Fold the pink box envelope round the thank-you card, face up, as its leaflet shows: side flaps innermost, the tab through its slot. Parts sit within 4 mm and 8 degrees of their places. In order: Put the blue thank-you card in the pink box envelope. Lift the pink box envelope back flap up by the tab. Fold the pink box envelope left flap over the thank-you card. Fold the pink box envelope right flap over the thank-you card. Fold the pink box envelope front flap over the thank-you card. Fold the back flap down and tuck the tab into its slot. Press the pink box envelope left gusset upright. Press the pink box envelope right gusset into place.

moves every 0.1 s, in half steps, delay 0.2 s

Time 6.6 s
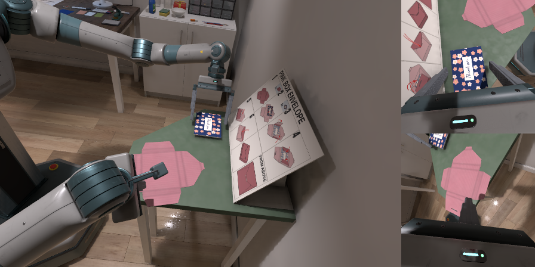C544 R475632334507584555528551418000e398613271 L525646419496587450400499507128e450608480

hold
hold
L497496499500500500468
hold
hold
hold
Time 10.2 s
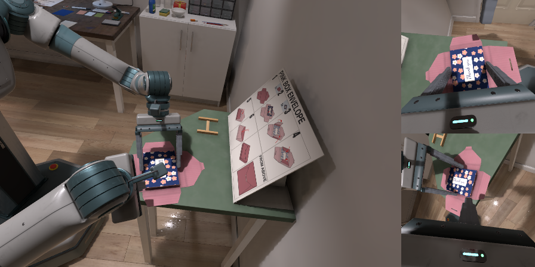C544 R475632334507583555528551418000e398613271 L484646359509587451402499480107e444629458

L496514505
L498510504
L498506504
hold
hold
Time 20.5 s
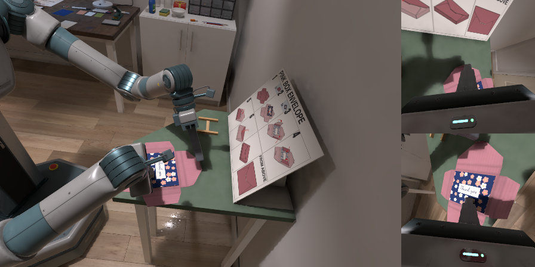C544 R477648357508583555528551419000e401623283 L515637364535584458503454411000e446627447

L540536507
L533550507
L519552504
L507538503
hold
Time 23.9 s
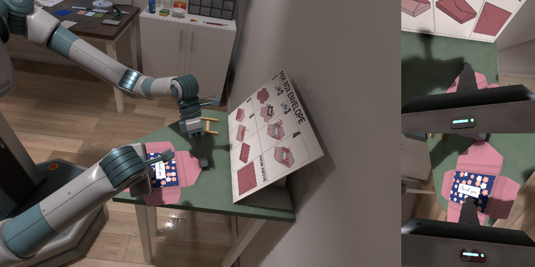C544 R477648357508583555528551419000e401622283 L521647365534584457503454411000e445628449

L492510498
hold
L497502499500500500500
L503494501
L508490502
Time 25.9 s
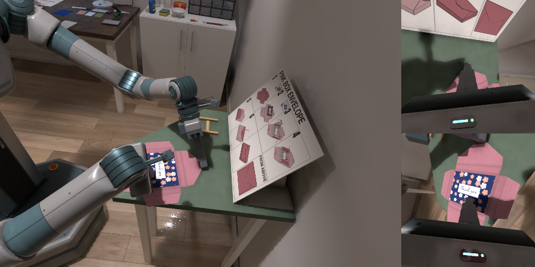C544 R476648357507583555528551419000e401622283 L521647365535583458503454411000e445628450

L483470496
L481470496
L475468495
L470470493
L470474493e501500490
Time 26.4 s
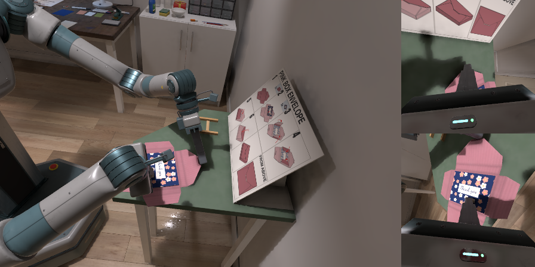C544 R476648357507583555528551419000e401622283 L519641365535583458503454411000e446626449

L486484497
L508498502
L531520504
L540536507
L533550507
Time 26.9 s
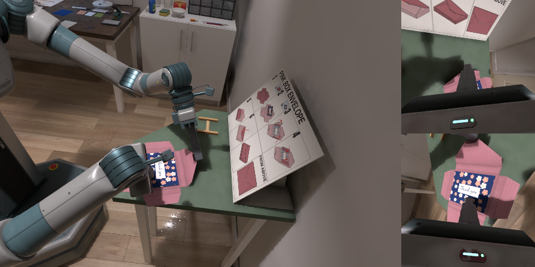C544 R476648357507583555528551419000e401622283 L516638365534584457503454411000e447626448

L520552506
L507538503
hold
hold
hold
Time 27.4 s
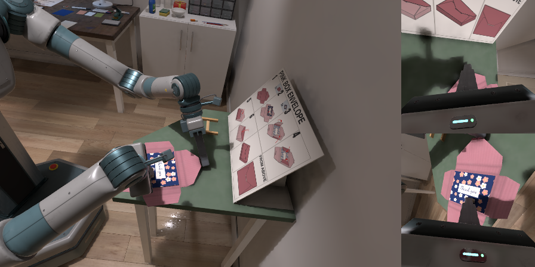C544 R476648357507583555528551419000e401622283 L522647366534584457503454411000e445628449

hold
L494500499
L489496498
L482484497
L478468495
L471460495500500500500
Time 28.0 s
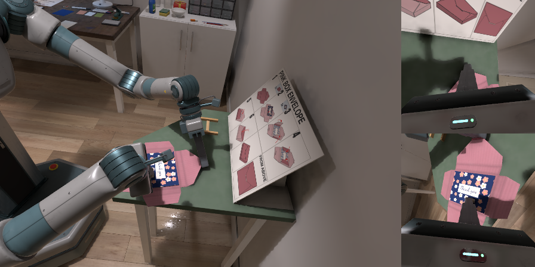C544 R476648357507583555528551419000e401622283 L521647365534584457503454412000e445628449

L465460494
L464466492
L462474493
L459484491
L456498490e488518493
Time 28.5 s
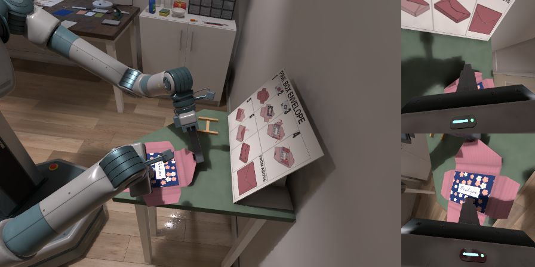C544 R476648357507583555528551419000e401622283 L515639364535584458503454411000e446627449

L461526492
L472550494
L483558496
L489550498
L490532499
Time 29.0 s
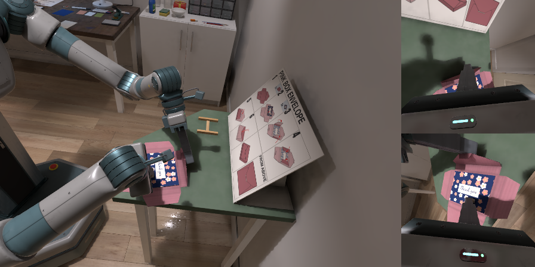C544 R476648357507583555528551419000e401622283 L507643363534584457503454411000e442633450

L487514499
L490498499
L489492498
L486488497
L483484496
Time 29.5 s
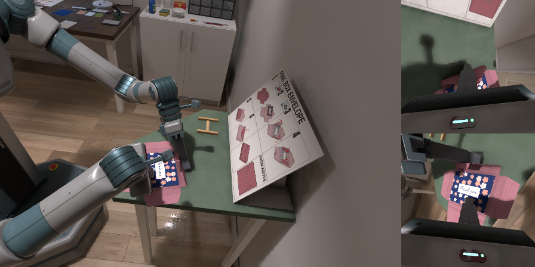C544 R476648357507583555528551419000e401622283 L506648363535583457503453412000e440635451

L481484496
L480486494
L480488494
L478492495
L475496495
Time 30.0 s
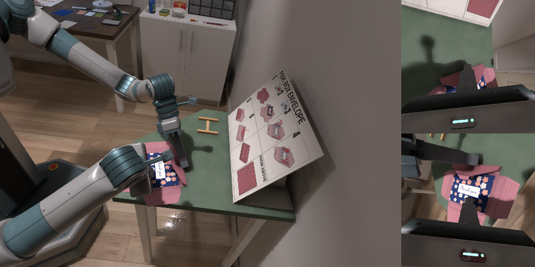C544 R476648357507583555528551419000e401622283 L504645362535583458503454411000e440635450

L475500495
L478504495
L483506496
L492506498
L500506500
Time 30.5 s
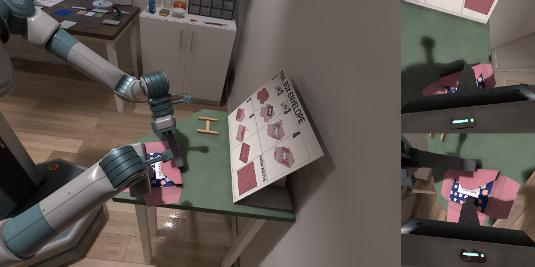C544 R476648357507583555528551419000e401622283 L499644361535583457503453412000e440636450

L514500503
L528494506
L540490507
L542486514503500501500
L531486544509496499500
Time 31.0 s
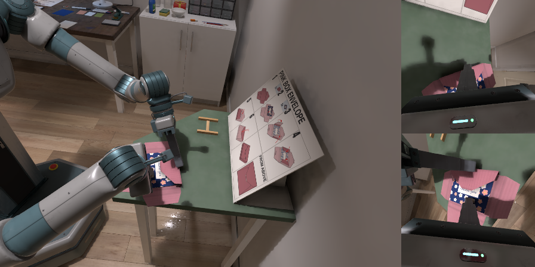C544 R476648357507583555528551419000e401622283 L502644362535584457503453412000e441634450

L516488580518492495500e521464558
L495492610526490493500e527446597
L476494622531488492500e529424616
L456500621536486493500e528414615
L440502610537484495500e525410598
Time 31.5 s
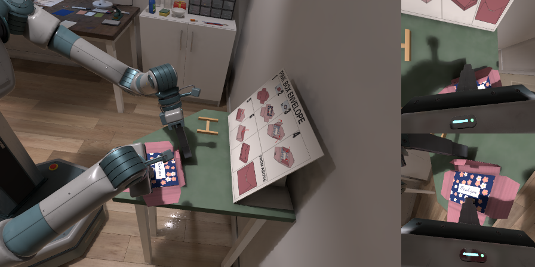C544 R476648357507583555528552419000e401623283 L506642375538587468506463407000e446625464

L416506584537486495500e527412564
L398508556536486496500e530416528
L388512529533488496500e534418495
L391516515530488495500e535424470
L420526509522492498500e527444471
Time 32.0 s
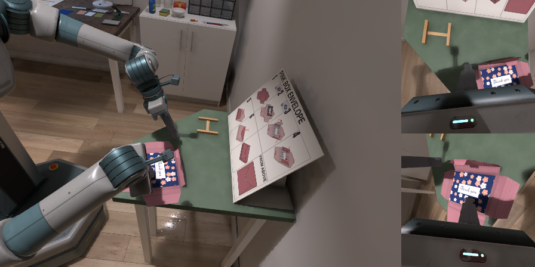C544 R476648357507583555528551419000e401623283 L490643394545589496515488402000e451607477

L451532505e516462480
L479526501e508478490
L493514500e503490493
L497504499
hold
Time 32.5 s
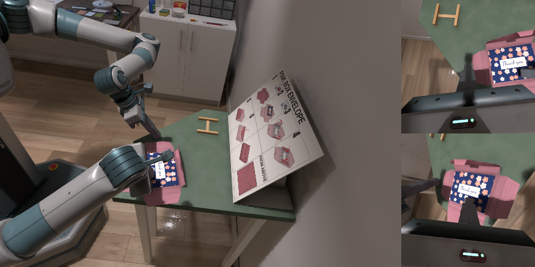C544 R476648357507583555528551419000e401622283 L477648396547588509519499402000e455598474

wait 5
L499500498
hold
hold
L497502495510498501500e512482474
L495504492517496504500e519468452
L496502486521496503500e523460443
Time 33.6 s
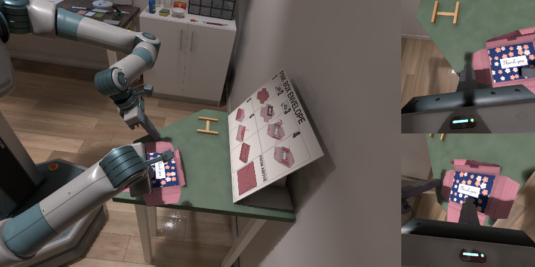C544 R476648357507583555528551419000e401622283 L477649396546588509519501402000e455598473

L499500487519498504500e519462448
L501498490e512470464
Le508474483
L498496494e505478490
L498494494e506472494
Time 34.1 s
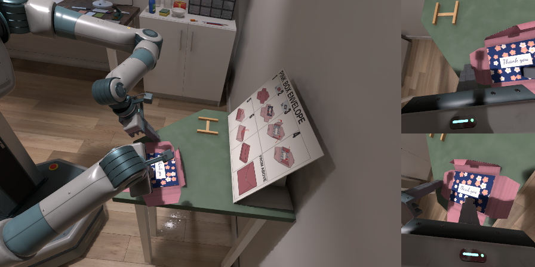C544 R476648357507583555528551419000e401622283 L477649394544588521521513403000e459590463

L499490498e505472497
L501484497e505468497
L499480498e505466497
L500476496e506460494
L500474493e505462490
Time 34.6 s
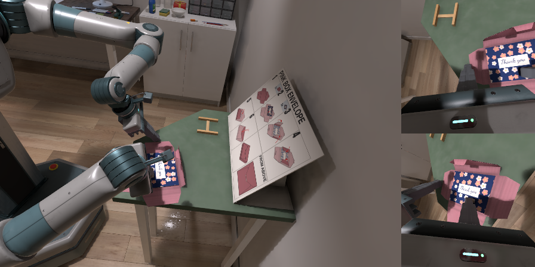C544 R476648357507583555528551419000e401622283 L477647393544588521521512403000e460584463

L502474489e505464485
L503474486e504464481
L501480487e504466483
L499488498497500499500e502464503
L495502515492500498500e497478525
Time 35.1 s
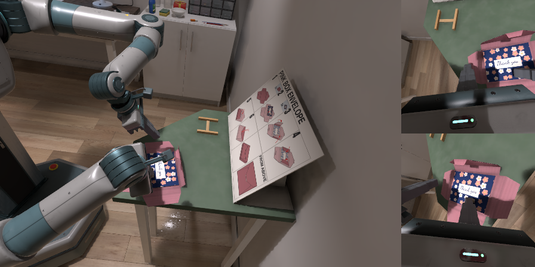C544 R476648357507583555528551419000e401622283 L477642390544588521521513403000e461575460

L493518526489500498500e494500546
L494530528485500498500
L495534518485500498500
L498532508486500497500
L498520501
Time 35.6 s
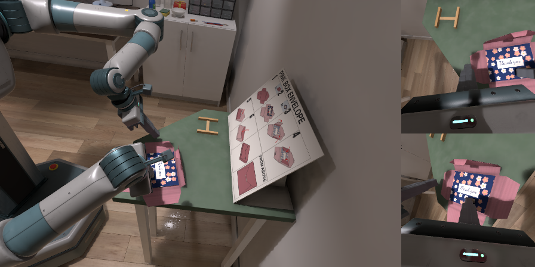C544 R476648357507583555528551419000e401623283 L476646394545588513521504402000e460575468

L499510498
hold
hold
L499498506
L498498508
L498498508
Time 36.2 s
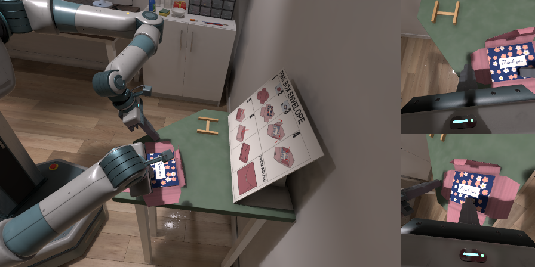C544 R476648357507583555528551419000e401623283 L476649394546588510521500402000e459578470

hold
hold
L498500501
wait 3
L501502497508502502500
L500504493514502503500
L501504487518502505500
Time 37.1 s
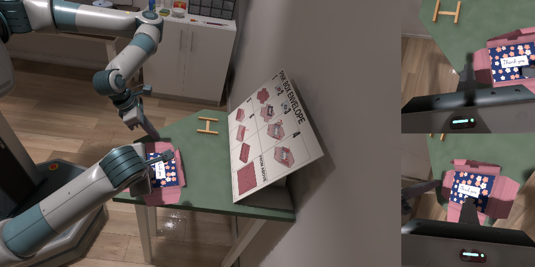C544 R476648357507583555528551419000e401623283 L476649396546588510521501402000e459578471

L499500484517500504500
L502498489511500502500
L500498493
L499496498503500501500
L499494498
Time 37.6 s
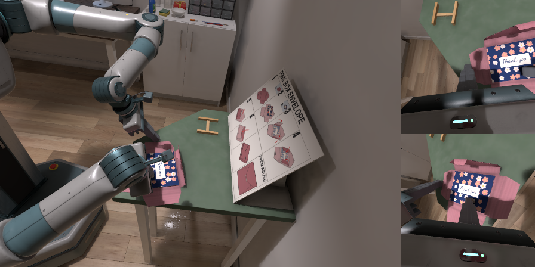C544 R476648357507583555528551419000e401623283 L477649393544588519520512403000e461577463

L499490498
L499486498
L499480498
L500476496
L502474492e502476492
